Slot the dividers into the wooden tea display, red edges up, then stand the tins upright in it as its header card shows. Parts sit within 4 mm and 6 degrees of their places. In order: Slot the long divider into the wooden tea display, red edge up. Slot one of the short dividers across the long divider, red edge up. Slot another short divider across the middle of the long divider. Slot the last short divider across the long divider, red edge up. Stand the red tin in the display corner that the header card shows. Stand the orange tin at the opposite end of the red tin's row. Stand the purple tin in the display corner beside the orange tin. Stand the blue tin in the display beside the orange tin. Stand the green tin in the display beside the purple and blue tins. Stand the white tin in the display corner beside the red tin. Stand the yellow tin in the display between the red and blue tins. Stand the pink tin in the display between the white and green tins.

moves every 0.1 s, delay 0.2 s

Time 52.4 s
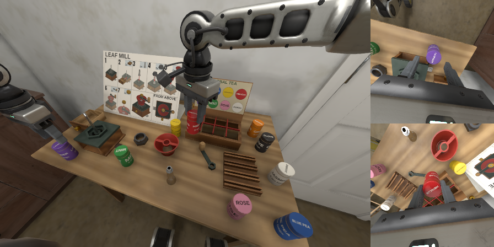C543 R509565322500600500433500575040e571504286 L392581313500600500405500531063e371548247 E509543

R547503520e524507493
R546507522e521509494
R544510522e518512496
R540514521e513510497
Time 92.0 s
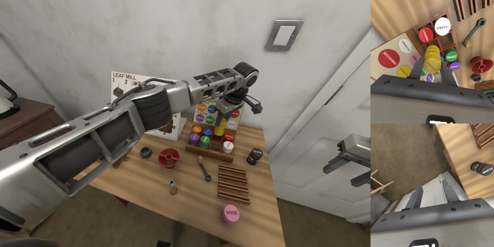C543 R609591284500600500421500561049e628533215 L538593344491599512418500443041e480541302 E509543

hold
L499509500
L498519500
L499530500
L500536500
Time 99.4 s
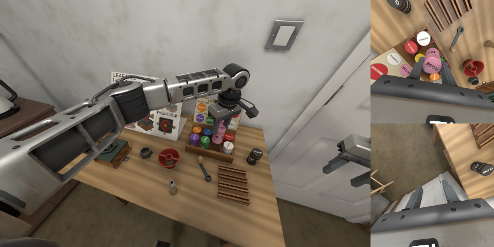C543 R609591284500600500421500561049e628533215 L533593332500600500411500455041e466542308 E509543

hold
hold
L501508500
L501518500
L501530500
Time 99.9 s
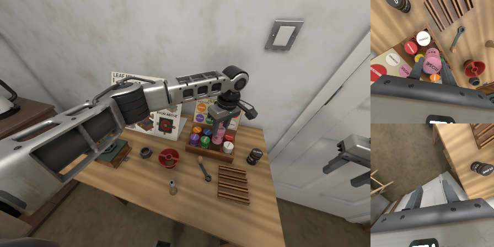C543 R609591284500600500421500561049e628533215 L534594333500600500411500455041e466543308 E509543

L500536500
L500534499
L500527499
L500518500
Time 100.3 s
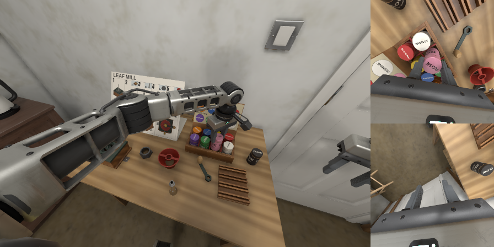C543 R609591284500600500421500561049e628533215 L534608333500600500411500455041e467549306 E509543

L500511500
L500505500
hold
hold
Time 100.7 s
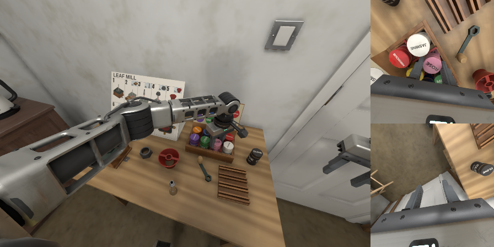C543 R609591284500600500421500561049e628533215 L534615332500600500411500455041e468553305 E509543

L500501500500500500510
L500501500500500500509
hold
hold
L500496500
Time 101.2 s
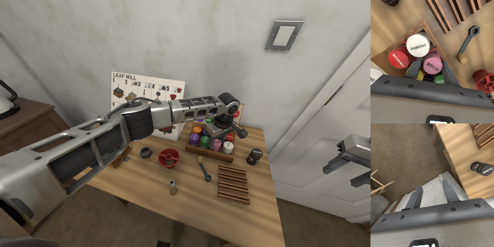C543 R609591284500600500421500561049e628533215 L534615332500600500411500455050e467554305 E509543

L500489500e499492503
L499480501e497487505
L498472500
L494465499
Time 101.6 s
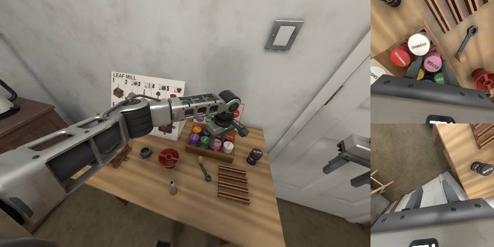C543 R609591284500600500421500561049e628533215 L534612332500600500411500455050e467552305 E509543

L487460500
L479461500
L472464499
L467468498e467484507
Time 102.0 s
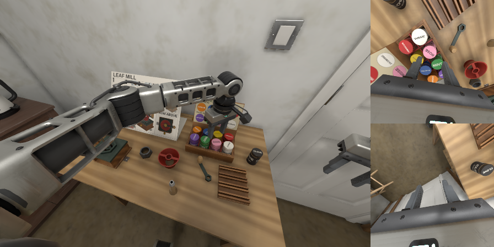C543 R609590284500600500421500561049e628533215 L530596332500600500411500455050e463545308 E509543

L465471497
L465478497
L467488498
L474498500
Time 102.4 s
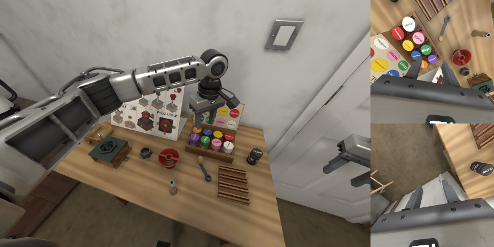C543 R609591284500600500421500561049e628533215 L515582332500600501411501455050e449539311 E509543

L483505502
L492507502
L497504501
hold
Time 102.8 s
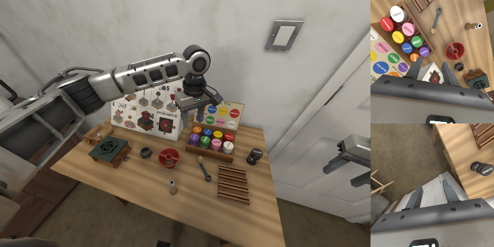C543 R609591284500600500421500561049e628533215 L505582332500600500411500455050e438539311 E509543

hold
hold
hold
hold
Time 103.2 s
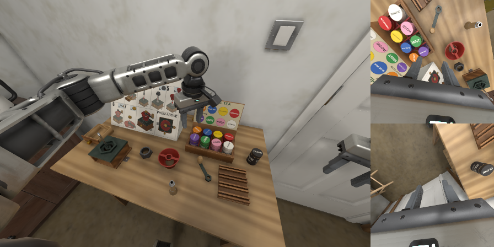C543 R609591284500600500421500561049e628533215 L505582332500600500411500455050e437540311 E509543

hold
hold
hold
hold
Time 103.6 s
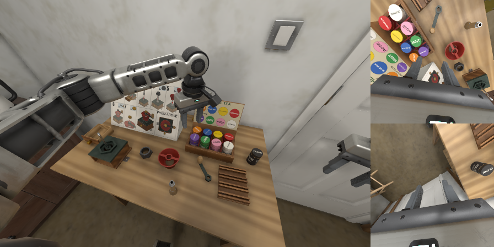C543 R609591284500600500421500561049e628533215 L505582332500600500411500455050e437540311 E509543

done
